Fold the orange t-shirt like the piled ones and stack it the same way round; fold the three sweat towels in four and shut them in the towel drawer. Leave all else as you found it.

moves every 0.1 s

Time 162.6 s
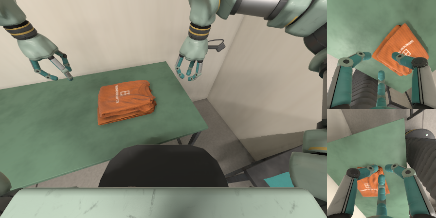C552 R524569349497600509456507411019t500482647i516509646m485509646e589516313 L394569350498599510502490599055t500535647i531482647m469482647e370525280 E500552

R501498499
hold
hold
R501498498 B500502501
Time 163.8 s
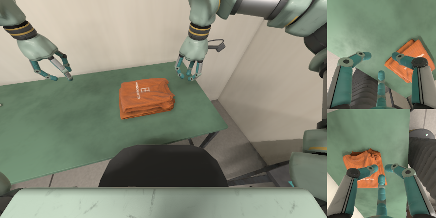C552 R524569349497600509456507411019t500482647i516509646m485509646e592516313 L394569350498599510502490599055t500535647i531482647m469482647e372525281 E500552

B486556521
B485559522
B484562523
B484564524
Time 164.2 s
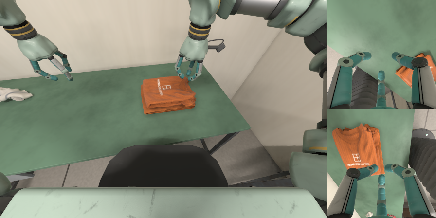C552 R524569349497600509456507411019t500482647i516509646m485509646e593516313 L394569350498599510502490599055t500535647i531482647m469482647e373525281 E500552

B484565525
B484564525
B484563524
B484562523
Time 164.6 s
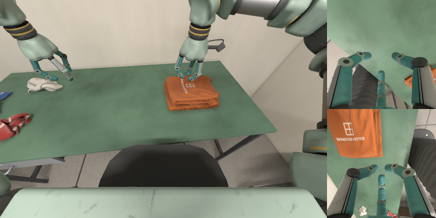C552 R524569349497600509456507411019t500482647i516509646m485509646e594516313 L395569350499600510502490599055t500535647i531482647m469482647e374525281 E500552

B485560522
B486556521
B487551520
B489546518
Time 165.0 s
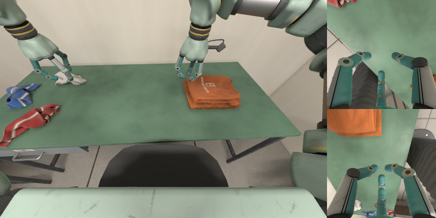C552 R525569349497600509456507411019t500482647i516509646m485509646e594516313 L395569350499599510502490599055t500535647i531482647m469482647e374525281 E500552

B490541515
B492535513
B493528510
B495521508
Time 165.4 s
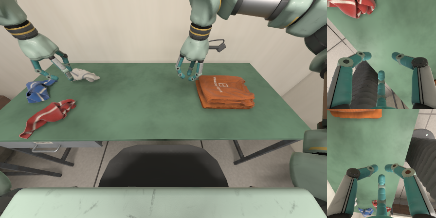C552 R525569349497600509456507411019t500482647i516509646m485509646e592516313 L395569350499599510502490599055t500535647i531482647m469482647e372525281 E500552

B497514505
hold
B500504500
B500508500
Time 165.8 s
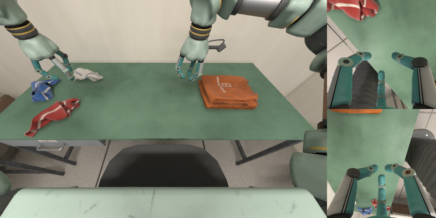C552 R525569349497600509456507411019t500482647i516509646m485509646e590516313 L395569350498599510502490599055t500535647i531482647m469482647e370525280 E500552

B500514500
B500521500
B500528500
B500534500
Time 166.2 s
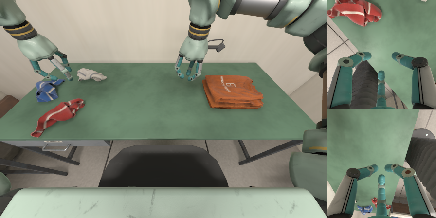C552 R524569349497600509456507411019t500482647i516509646m485509646e590516313 L394569350498599510502490599055t500535647i531482647m469482647e371525280 E500552

B500540501
B501545501
B501549500
B500554500
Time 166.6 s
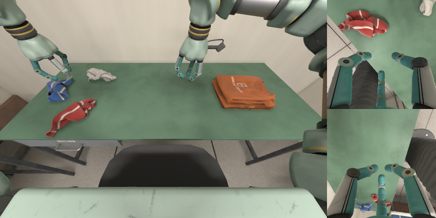C552 R524569349497600509456507411019t500482647i516509646m485509646e592516313 L394569350498599510502490599055t500535647i531482647m469482647e372525280 E500552

B500558500
B501560500
B501562500
B500565501
